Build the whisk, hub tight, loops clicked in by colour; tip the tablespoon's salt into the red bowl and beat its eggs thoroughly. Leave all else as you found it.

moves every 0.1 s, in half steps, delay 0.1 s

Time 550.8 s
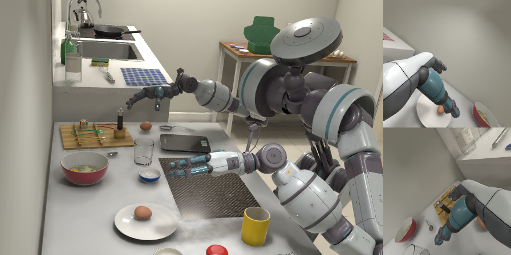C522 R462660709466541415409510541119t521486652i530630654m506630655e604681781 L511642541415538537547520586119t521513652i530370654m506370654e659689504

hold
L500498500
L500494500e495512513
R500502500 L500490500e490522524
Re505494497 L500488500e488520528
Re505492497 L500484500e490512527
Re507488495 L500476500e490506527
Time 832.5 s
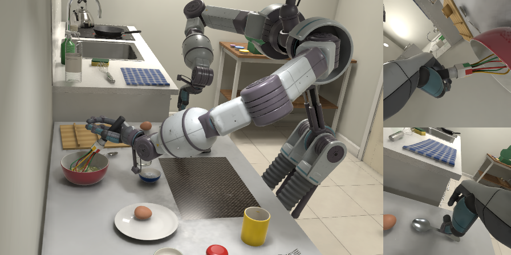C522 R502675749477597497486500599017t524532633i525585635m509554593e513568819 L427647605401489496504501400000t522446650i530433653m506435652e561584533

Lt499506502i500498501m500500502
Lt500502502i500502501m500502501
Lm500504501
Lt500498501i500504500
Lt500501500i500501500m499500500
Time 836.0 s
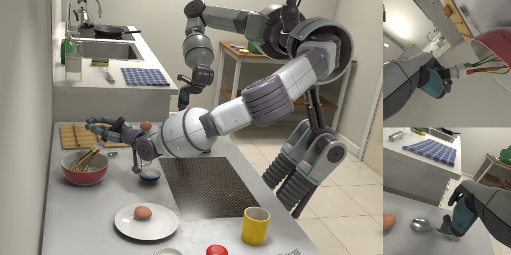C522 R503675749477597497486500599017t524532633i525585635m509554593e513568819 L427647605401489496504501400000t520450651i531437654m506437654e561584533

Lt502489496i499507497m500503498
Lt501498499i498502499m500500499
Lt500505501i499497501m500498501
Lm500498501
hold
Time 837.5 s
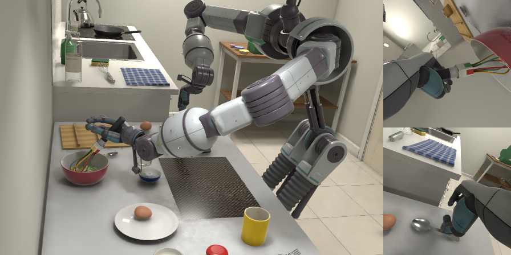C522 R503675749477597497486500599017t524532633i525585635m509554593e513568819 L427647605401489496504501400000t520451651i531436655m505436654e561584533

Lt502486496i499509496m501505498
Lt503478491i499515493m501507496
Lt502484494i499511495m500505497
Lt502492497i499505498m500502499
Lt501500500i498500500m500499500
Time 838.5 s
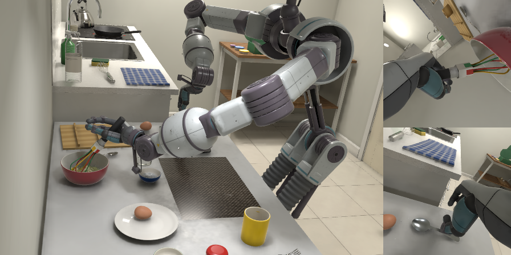C522 R503675749477597497486500599017t524532633i525585635m509554593e513568819 L427647605401489496504501400000t520452651i531435655m506436654e561584533

Lt503479493i498514494m500507497
Lt503481493i498514494m500506497
Lt502490496i499508496m500503498
Lt501498499i499503499m500500499
Lt500505501i500498501m500498501
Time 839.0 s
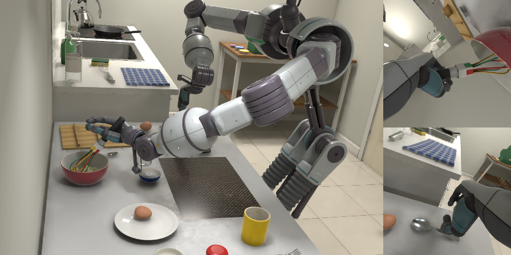C522 R503675749477597497486500599017t524532633i525585635m509554593e513568819 L427647605401489496504501400000t520447650i532437654m506438653e561584533

hold
hold
Lt501499500i499502499
Lt502488496i499508496m501503498
Lt503479492i498514493m501506496
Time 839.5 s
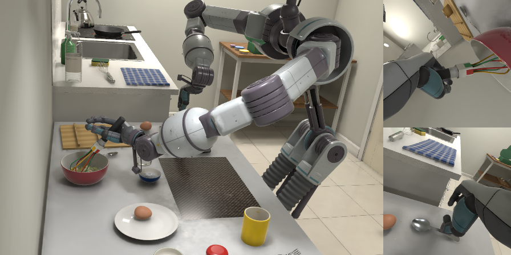C522 R503675749477597497486500599017t524532633i525585635m509554593e513568819 L427647605401489496504501400000t520451651i531436655m506436654e561584533

hold
Lt502489496i499508497m500503499
Lt501497499i499503499m500501500
Lt501505501i500498501m499498501
hold
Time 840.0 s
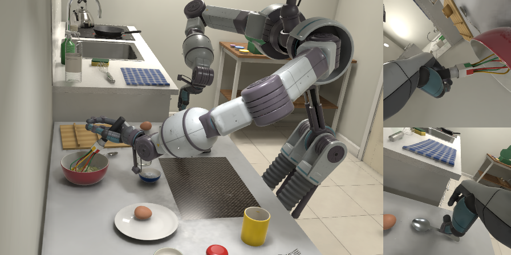C522 R503675749477597497486500599017t524532633i525585635m509554593e513568819 L427647605401489496504501400000t520447650i531437654m506437653e561584533

Lt500503501
Lt501500500
Lt502489497i499507498m501503499
Lt503480493i499513494m501507497
Lt503480492i499514494m501507497
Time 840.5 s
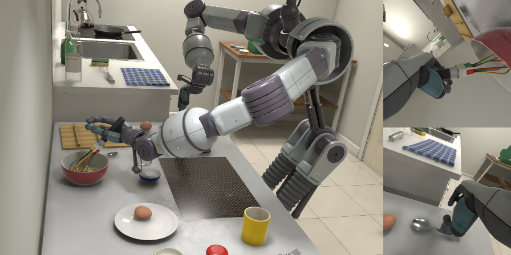C522 R503675749477597497486500599017t524532633i525585635m509554593e513568819 L427647605401489496504501400000t520450651i531436654m505436654e561584533

Lt502489496i499509496m500503498
Lt501497499i498503499m500500499
Lt500504501i498498501m500498501
Lt500505501i499498501m500498501
hold
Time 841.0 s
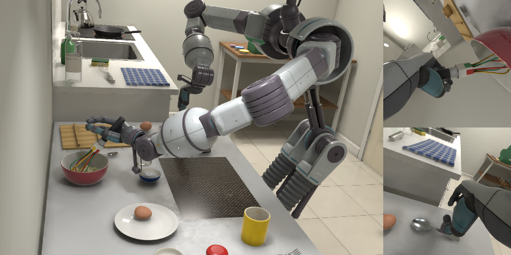C522 R503675749477597497486500599017t524532633i525585635m509554593e513568819 L427647605401489496504501400000t520448651i532436655m506437653e561584533

Lt501500500i500501499m500501500
Lt502489496i499508496m500504498
Lt503479493i498514494m501507497
Lt503480492
Lt502489496i499508497m500502499
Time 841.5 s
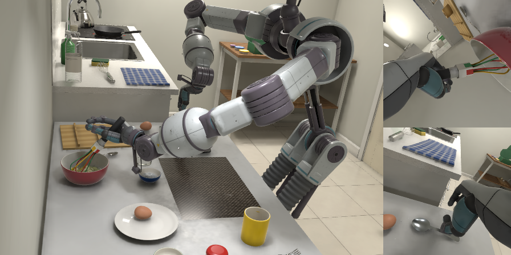C522 R503675749477597497486500599017t524532633i525585635m509554593e513568819 L427647605401489496504501400000t520448650i532437654m506438653e561584533

Lt501498499i499503499m499500500
Lt500505501i499498501m499497501
Lm500498501
Li500499500
Lt500499500i500501499
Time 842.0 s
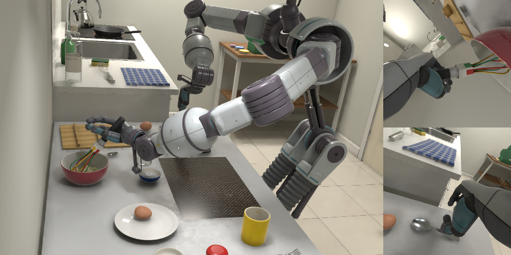C522 R503675749477597497486500599017t524532633i525585635m509554593e513568819 L427647605401489496504501400000t520451651i531435655m505436654e561584533

Lt502489496i499508496m500504498
Lt503479492i499514494m501507496
hold
Lt502489496i499508497m500502498
Lt501498499i498502499m499500500
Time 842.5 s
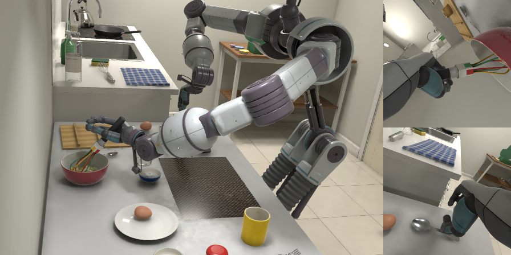C522 R503675749477597497486500599017t524532633i525585635m509554593e513568819 L427647605401489496504501400000t520447650i533438653m506438653e561584533

Lt500505501i498497501m500498501
hold
hold
Lt501499500i500501500
Lt502489497i499508497m500503499
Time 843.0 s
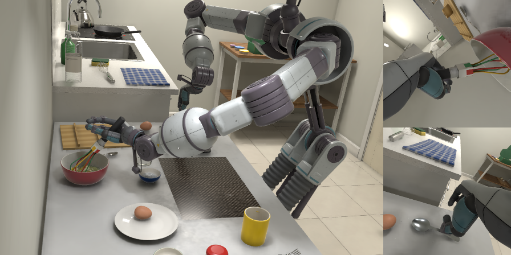C522 R503675749477597497486500599017t524532633i525585635m509554593e513568819 L427647605401489496504501400000t520451651i531435654m506436654e561584533

Lt500507502i500499501m500499501
Lt500505502m500499501
Lt500503502m500499501
hold
Lt501497500i499500499
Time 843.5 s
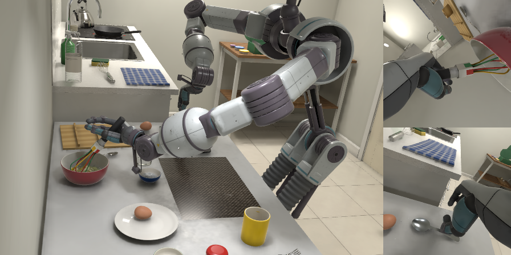C522 R503675749477597497486500599017t524532633i525585635m509554593e513568819 L427647605401489496504501400000t520454653i531434656m506436655e561584533

Lt501497500
Lt501497500i499500499
Lt501499500i500501500m500501500
Lt502491497i499508497m500504498
Lt503482493i499514494m500507496
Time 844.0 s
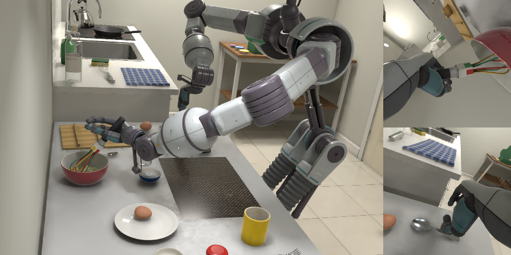C522 R503675749477597497486500599017t524532633i525585635m509554593e513568819 L427647605401489496504501400000t521451653i530434655m506436655e561584533

Lt503479491i499516493m500507496
Lt502487495i500510496m500503498
Lt501495498i500505498m501500500
Lt500503500i499500500m500498501
Li499500500
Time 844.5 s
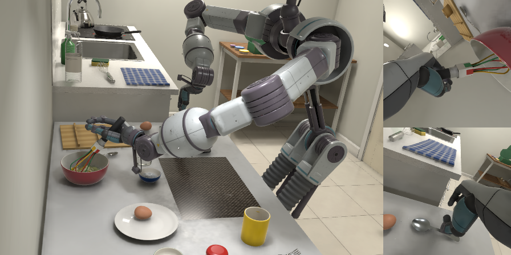C522 R503675749477597497486500599017t524532633i525585635m509554593e513568819 L427647605401489496504501400000t521448652i531437654m506439653e561584533

hold
hold
Lt501495499i500503499m500501500
Lt502486495i500509496m501504498
Lt503479492i499514494m501506497
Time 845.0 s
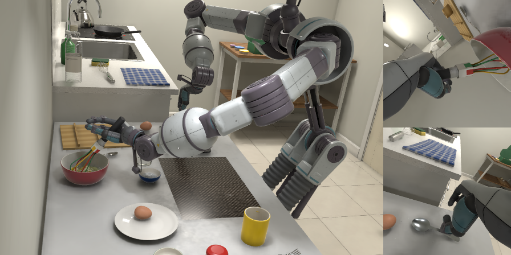C522 R503675749477597497486500599017t524532633i525585635m509554593e513568819 L427647605401489496504501400000t520451652i530436654m506438654e561584533

Lt502487495i499509496m500503498
Lt501496499i499503499m500501500
Lt500503501i500499501m500498501
Li500499501
hold
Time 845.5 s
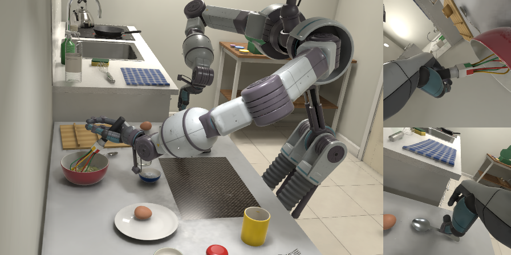C522 R503675749477597497486500599017t524532633i525585635m509554593e513568819 L427647605401489496504501400000t520449651i531436654m506438654e561584533

hold
Lt501501500i500499500m500499500
Lt501510501i501489501m499489501
Lt501524501i501478502m500481501
Lt500529501i500471501m500468501
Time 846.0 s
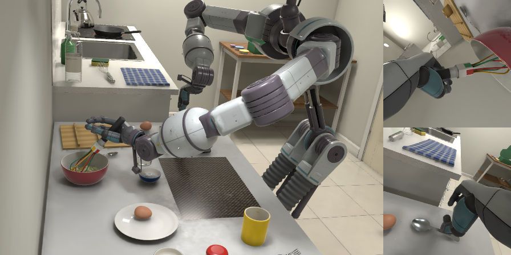C522 R503675749477597497486500599017t524532633i525585635m509554593e513568819 L427647605401489496504501400000t520453652i531433655m506434654e561584533

Li499479499m500476500
Li499486498m500485499
Li499494499
Lt501501500
Lt501499500i499500500
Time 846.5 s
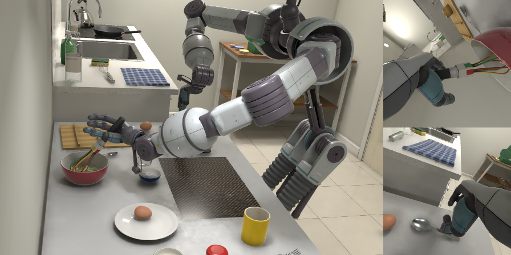C522 R503675749477597497486500599017t524532633i525585635m509554593e513568819 L427647605401489496504501400058t520482653i530403655m506403654e561584533

Lt501499500
hold
hold
hold
L500502500499500496500
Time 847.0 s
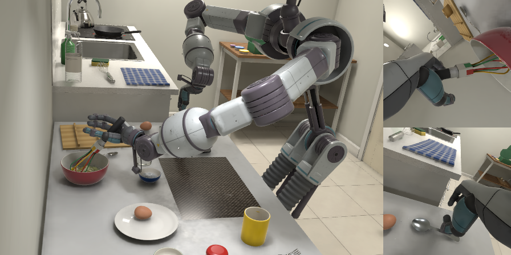C522 R503675749477597497486500599017t524532633i525585635m509554593e513568819 L427647605401489496504501400058t521481653i529403655m506403654e561584533

L502506499499500491500
L502508499499500488500
L503508500501500487500
L503510500501498484500
L504512499500498483500
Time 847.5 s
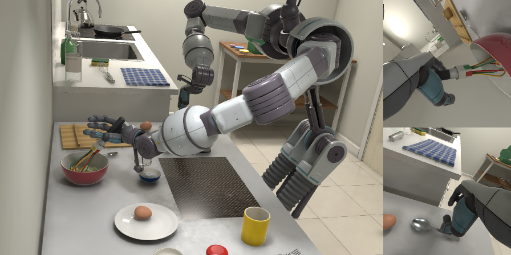C522 R503675749477597497486500599017t524532633i525585635m509554593e513568819 L427649605400496496504500400058t521481653i529403655m506403654e562582532

L504512499500500483500
L503512500500500483500
L503512500500500483500e497480500
L504510499497498482500
L506510498498498484500
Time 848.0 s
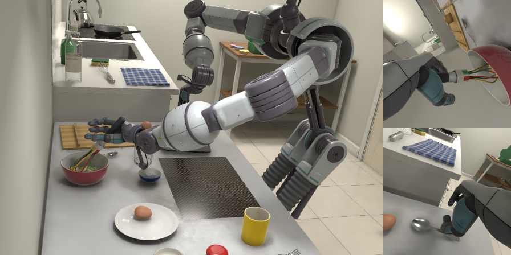C522 R503675749477597497486500599017t524532633i525585635m509554593e513568819 L428653605401511495505499400058t521481653i529403655m506403654e562579532

L507510500500500483500
L506510498501500484500
L504508499500498486500
L504510499499498488500
L503504500499500491500
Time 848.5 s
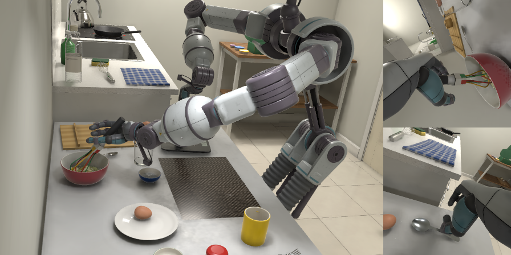C522 R503675749477597497486500599017t524532633i525585635m509554593e513568819 L430656605403525494506498400058t521481653i529403655m506403654e563576531

hold
L500500500500500497500
hold
hold
hold
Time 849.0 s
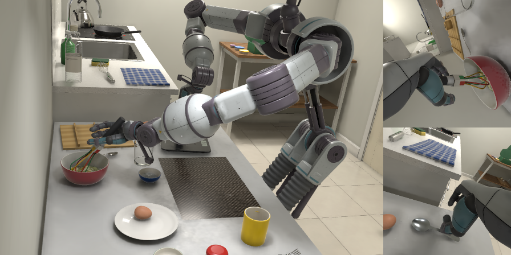C522 R503675749477597497486500599017t524532633i525585635m509554593e513568819 L431657605404529493506498400058t521481653i529403655m506403654e563575531

hold
hold
hold
hold
hold
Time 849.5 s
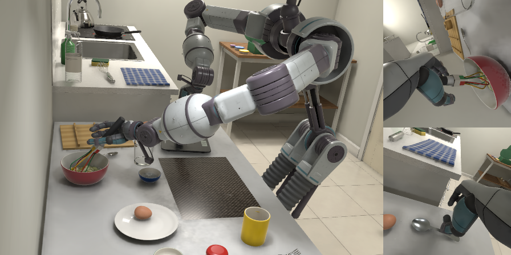C522 R503675749477597497486500599017t524532633i525585635m509554593e513568819 L431657605404529493506498400058t521481653i529403655m506403654e563575531

hold
hold
hold
hold
hold
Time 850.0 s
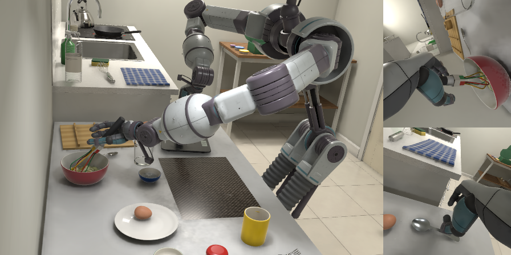C522 R503675749477597497486500599017t524532633i525585635m509554593e513568819 L431657605404529493506498400058t521481653i529403655m506403654e563575531

hold
hold
hold
hold
hold
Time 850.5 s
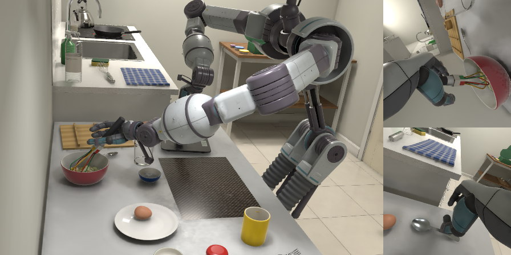C522 R503675749477597497486500599017t524532633i525585635m509554593e513568819 L431657605404529493506498400058t521481653i529403655m506403654e563575531

hold
hold
hold
hold
hold
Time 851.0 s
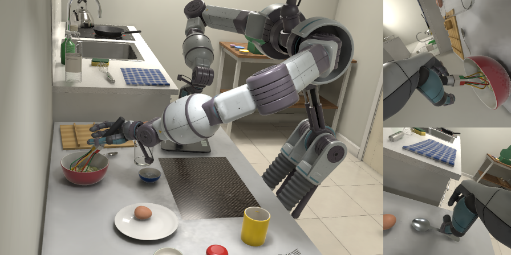C522 R503675749477597497486500599017t524532633i525585635m509554593e513568819 L431657605404529493506498400058t521481653i529403655m506403654e563575531

hold
hold
hold
hold
L502502499500500497500t500496500i500504500m500503500
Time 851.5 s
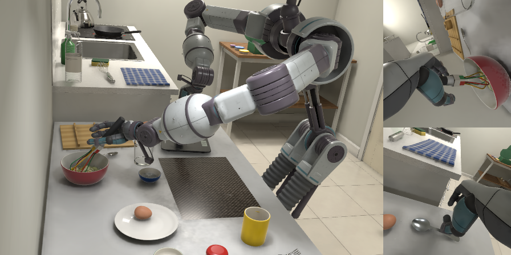C522 R503675749477597497486500599017t524532633i525585635m509554593e513568819 L431657605404529493506498400058t521481653i529403655m506403654e563575531

L504504499500500493500t500495500i500505500m500505500
L504506499499498488500e496486501
L506508501500498486500t500494499i500504499m500501500
L507510500500500486500t500501500i500501500m500501500
L507506500501500484500t500498500i500503500m500501500
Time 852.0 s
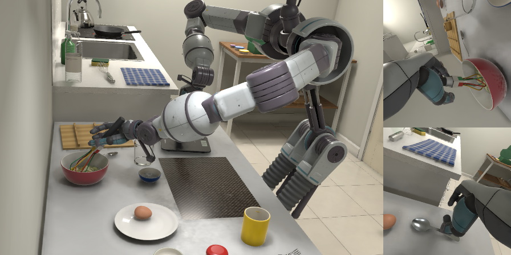C522 R503675749477597497486500599017t524532633i525585635m509554593e513569819 L432659604407535493507497400048t521476653i529408655m506407654e562573531

L509510499500498483500t500501500i500499500m500501500
L510510500500498483500
L510510500500498483500t500501500
L509508499500498483500
L510508500498500484500
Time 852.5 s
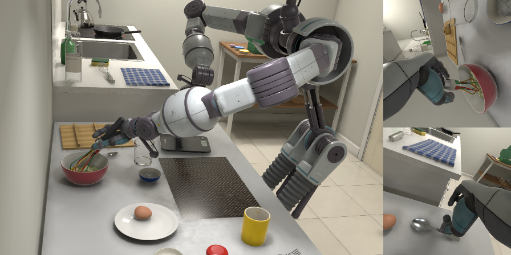C522 R503675749477597497486500599017t524532633i525585635m509554593e513569819 L434661604413548492507496400047t521476653i529408654m506408654e562570531

L508508501500500486500e501492502
L507506503501500487500e490482507
L504504499500498490500e481464511
L504504499
hold
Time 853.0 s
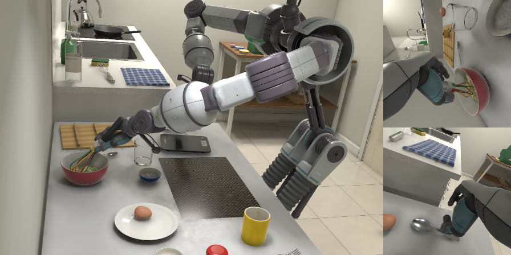C522 R503675749477597497486500599017t524532633i525585635m509554593e513568819 L437664604419558491508495400048t521476653i529408654m506408654e560566532

hold
hold
hold
hold
hold
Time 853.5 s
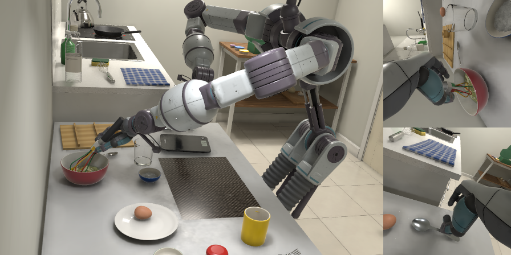C522 R503675749477597497486500599017t524532633i525585635m509554593e513568819 L437664604419558491508495400048t521476653i529408654m506408654e560565532

hold
hold
hold
hold
hold
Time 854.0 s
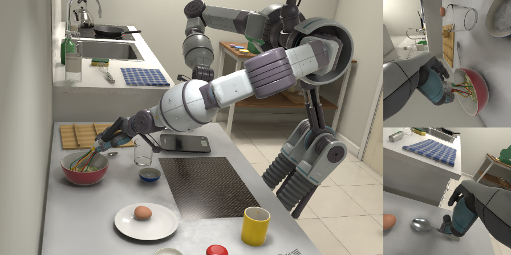C522 R503675749477597497486500599017t524532633i525585635m509554593e513568819 L437664604419558491508495400048t521476653i529408654m506408654e560565532

hold
hold
hold
hold
hold
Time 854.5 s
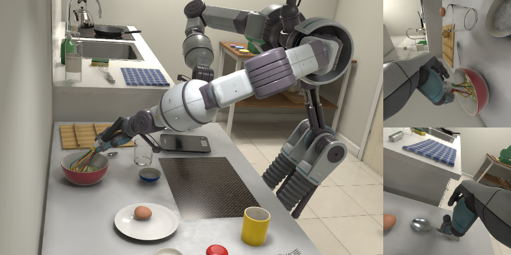C522 R503675749477597497486500599017t524532633i525585635m509554593e513568819 L437664604419558491508495400048t521476653i529408654m506408654e560565532

hold
hold
hold
hold
hold
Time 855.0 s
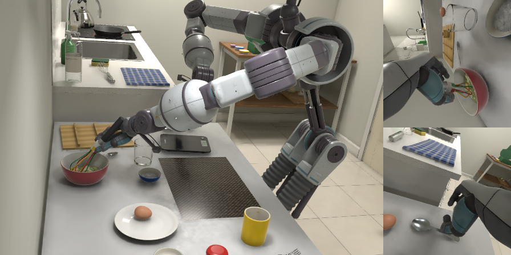C522 R503675749477597497486500599017t524532633i525585635m509554593e513568819 L437664604419558491508495400048t521476653i529408654m506408654e560565532

hold
hold
hold
hold
hold
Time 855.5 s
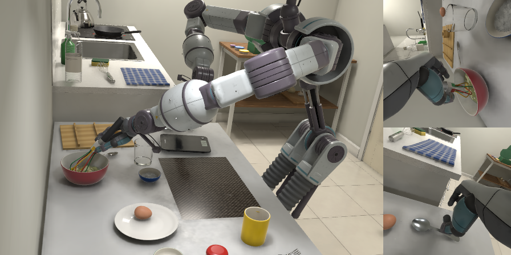C522 R503675749477597497486500599017t524532633i525585635m509554593e513568819 L437664604419558491508495400048t521476653i529408654m506408654e560565532

hold
hold
hold
Lt500499500i500501500m500501500
Lt500496500i500504500m500504500
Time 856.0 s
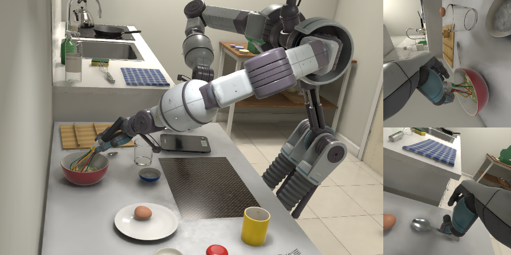C522 R503675749477597497486500599017t524532633i525585635m509554593e513568819 L437664604419558491508495400048t521476653i529408654m506408654e560565532

Lm500504500
Lt500496500i500504500m500504500
Lt500497500i500504500m500504500
Lt500497500i500504500m500504500
Lt500497500i500504500m500504500
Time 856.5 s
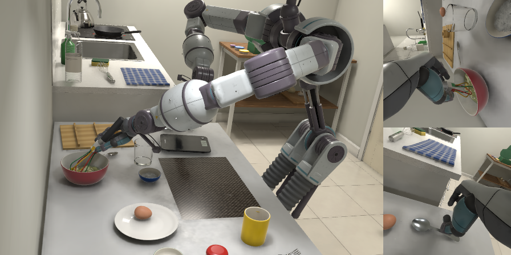C522 R503675749477597497486500599017t524532633i525585635m509554593e513568819 L437664604419558491508495400038t522472653i529413654m506413654e560565532

Lt500496500i500504500m500504500
Li500504500m500504500
Lt500501500i500504500m500504500
Li501504500m500504500
Li501504500m500504500
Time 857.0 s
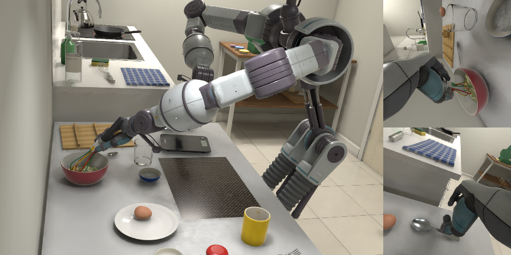C522 R503675749477597497486500599017t524532633i525585635m509554593e513568819 L437664604419558491508495400029t522469653i529419654m506419654e560565532

Li500505500m500504500
Li500505500m500505500
Li500502500m500499500
Lt500489498i500504498m500501499
Lt501477495i499510496m500504498
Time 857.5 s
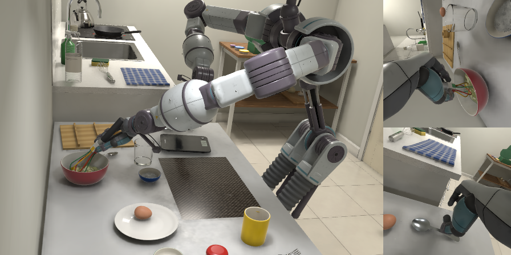C522 R503675749477597497486500599017t524532633i525585635m509554593e513568819 L437664604419558491508495400028t522472653i530424655m506424655e560565533

Lt502474493i499514495m500507497
Lt502478494
Lt502477494i500515495m501510497
Li500516495
Lt502476493m501510496
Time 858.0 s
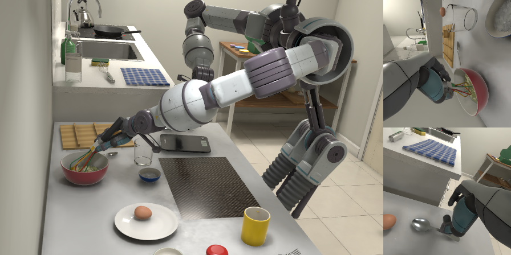C522 R503675749477597497486500599017t524532633i525585635m509554593e513568819 L437664604419558491508495400023t522467653i530424654m505423654e560565533

hold
Lt502474493
Lt502474492i499516494
Lt502473492m500510496
Li499517494
